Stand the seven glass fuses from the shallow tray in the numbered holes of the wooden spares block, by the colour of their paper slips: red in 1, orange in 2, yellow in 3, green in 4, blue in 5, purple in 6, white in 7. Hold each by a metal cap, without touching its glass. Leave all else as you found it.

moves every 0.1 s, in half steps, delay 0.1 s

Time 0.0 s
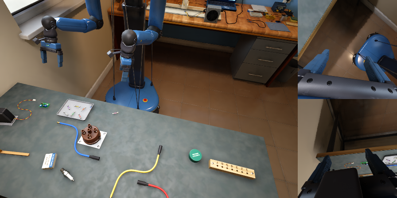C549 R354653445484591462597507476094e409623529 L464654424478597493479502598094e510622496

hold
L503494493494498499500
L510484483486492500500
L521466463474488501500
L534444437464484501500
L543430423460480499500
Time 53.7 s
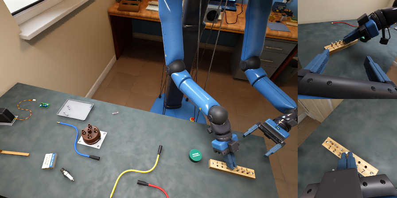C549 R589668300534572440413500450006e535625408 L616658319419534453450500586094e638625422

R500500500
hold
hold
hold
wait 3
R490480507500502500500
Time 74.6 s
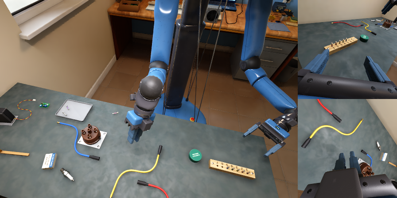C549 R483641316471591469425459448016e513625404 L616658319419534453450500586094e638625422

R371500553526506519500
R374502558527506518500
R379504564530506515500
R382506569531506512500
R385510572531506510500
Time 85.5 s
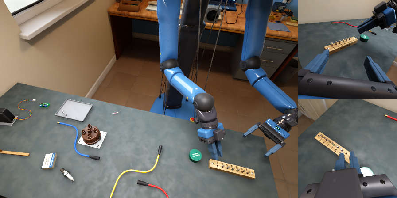C549 R569655308528573437414491450016e527629418 L616658319419534453450500586094e638625422

R376464544507504534500
R374470543510504535500
R371476543513502535500
R371480543513502535500
R369482544514502534500
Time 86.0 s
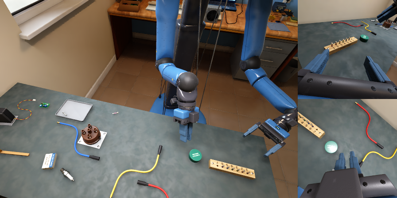C549 R535645320503582443419468450016e522631425 L616658319419534453450500586094e638625422

R366484543519504533500
R366486543520504532500
R368490542522502531500
R368492542525502529500
R367494541526504526500
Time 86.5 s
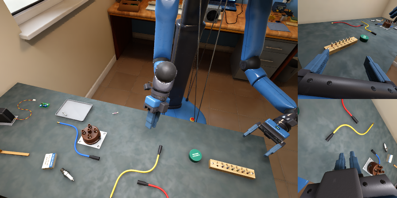C549 R500641332477587457430454445016e518631425 L616658319419534453450500586094e638625422

R367496541527504525500
R368500542529504524500
R368502542531504522500
R368504542533504518500
R367508541534504517500
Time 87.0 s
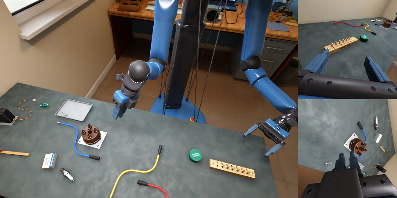C549 R464640343457588481439456435016e512630419 L616658319419534453450500586094e638625422

R369512539536504516500
R370518538536506513500
R372522537536506509500
R375528538536506506500
R381536536536506506500
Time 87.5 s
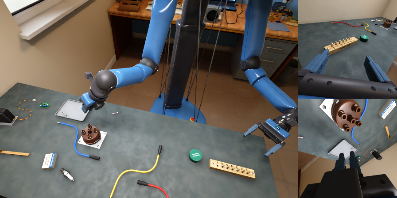C549 R428645354447584512440472425016e499625410 L616658319419534453450500586094e638625422

R390548532537506503500
R404556527534506500500
R428560519527506500500
R452558512519504499500
R476546507512502499500
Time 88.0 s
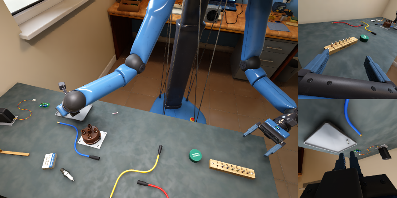C549 R401658362447574541435496424016e483614399 L616658319419534453450500586094e638625422

R492530503
R500516500
R500506500
hold
hold
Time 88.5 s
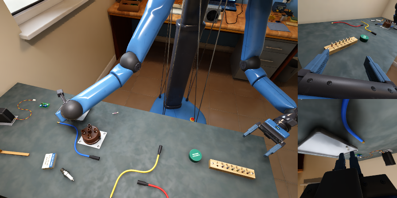C549 R397665363448572545434500425016e480610396 L616658319419534453450500586094e638625422

R485502510500498500500
R473506521500494500500
R464512528500492500500
R459516532500490500500
R465518527
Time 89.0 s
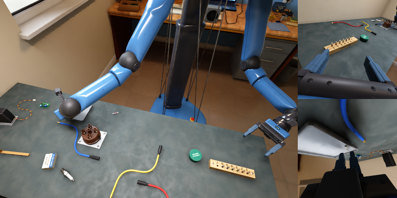C549 R392667367446572543437500422016e478611399 L616658319419534453450500586094e638625422

R478520518
R487514509500498500500
R495510503
hold
R500502500
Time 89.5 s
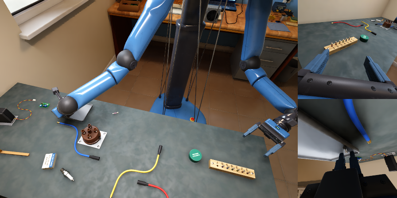C549 R387672372445573542440500420016e475610400 L616658319419534453450500586094e638625422

hold
hold
R500498500500500500497
hold
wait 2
R500500500500500500497
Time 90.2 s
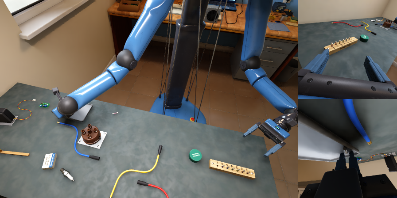C549 R387672371445572542440500420013e475610400 L616658319419534453450500586094e638625422

hold
R500500500500500500497
hold
hold
hold
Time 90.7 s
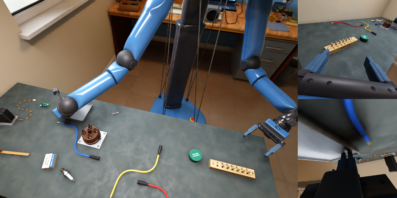C549 R387672371445573542440500420006e475610400 L616658319419534453450500586094e638625422

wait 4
R498494501500492500500
R497492502499482498500
R495494503499472498500
R495500506500466500500
R496504505500474503500
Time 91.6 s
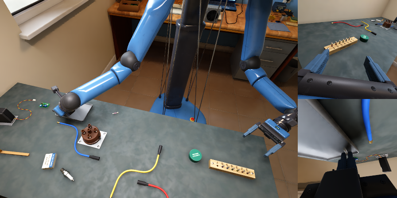C549 R386671372440573532453501412006e479614405 L616658319419534453450500586094e638625422

R498504501500486503510
R499502498
hold
hold
hold
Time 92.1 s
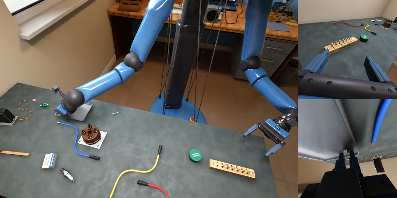C549 R385672372436573526462500407016e482618409 L616658319419534453450500586094e638625422

hold
hold
R509492499
R520484493
R532484490
R539488489
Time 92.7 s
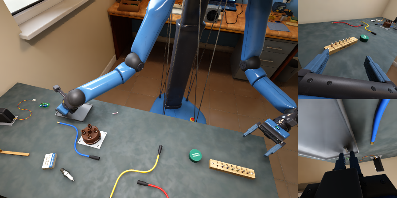C549 R388670372436573526462500408016e484619410 L616658319419534453450500586094e638625422

R533496491
R520500493
hold
hold
hold
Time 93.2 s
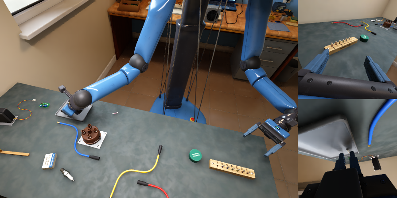C549 R395669369436573526462500407016e488622411 L616658319419534453450500586094e638625422

hold
R496502501
R490506500
R490510500500498500500
R493512500
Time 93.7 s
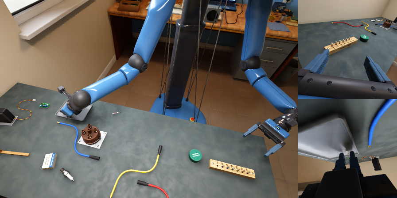C549 R393670369436573526462500407016e487621410 L616658319419534453450500586094e638625422

R496510501
R497504500
hold
hold
R500500500500500500497
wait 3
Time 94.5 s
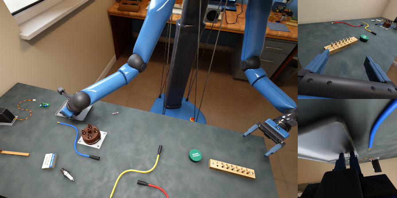C549 R392672369436573526463500407016e487620410 L616658319419534453450500586094e638625422

hold
R501500502500500500497
hold
R500500500500500500497
hold
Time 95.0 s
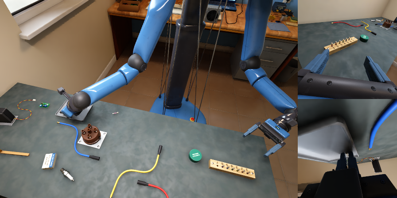C549 R392672369436573526463500407006e487621410 L616658319419534453450500586094e638625422

hold
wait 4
R501476502
R504448499
R529422492490500500500
R557408484478500501500
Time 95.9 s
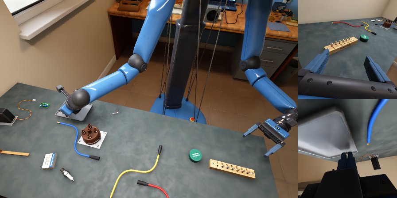C549 R393667369436573525463500407005e487621410 L616658319419534453450500586094e638625422

R585418474469500498500
R606436466462498495500
R618454463458498493500
R623468459456500490500
R625478458457500484500
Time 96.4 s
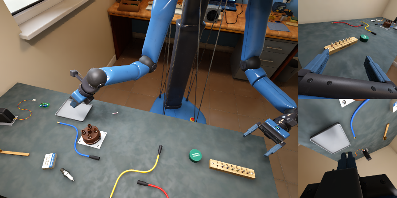C549 R417647361438578501464472411005e501628419 L616658319419534453450500586094e638625422

R626484457459500480500
R628488456461502479500
R630494455463502475500
R631498453465500471500
R633500452466500470500
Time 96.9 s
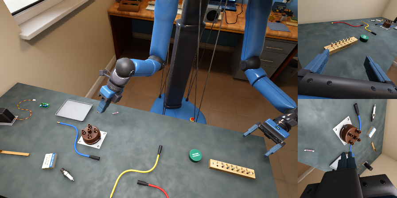C549 R452642350451582471456448427005e513632429 L616658319419534453450500586094e638625422

R633504452470500468500
R633506452473500465500
R633510452476500463500
R633512452478500462500
R633514452481502460500
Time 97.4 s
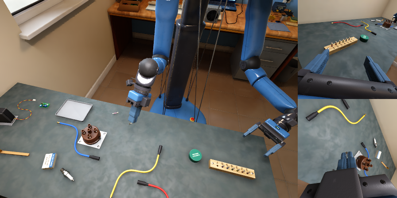C549 R487643337475582448439446443005e518633435 L616658319419534453450500586094e638625422

R631514453484500460500
R631516453487500460500
R633518452490500458500
R631520453493500459500
R631522453495498459500
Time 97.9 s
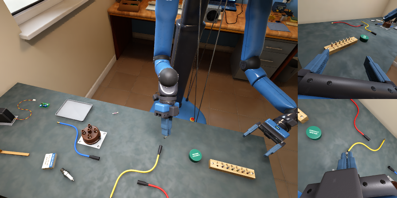C549 R523647324504578437421464450005e520632434 L616658319419534453450500586094e638625422

R628524453498498460500
R627526454501500463500
R624532456503498466500
R615534458504498470500
R592534464502500482500
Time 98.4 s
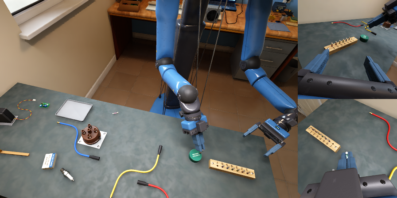C549 R558654311530571437414492450005e523631424 L616658319419534453449500586094e638625422

R568534471
R542530483500500497500
R520522491
R508514497
hold
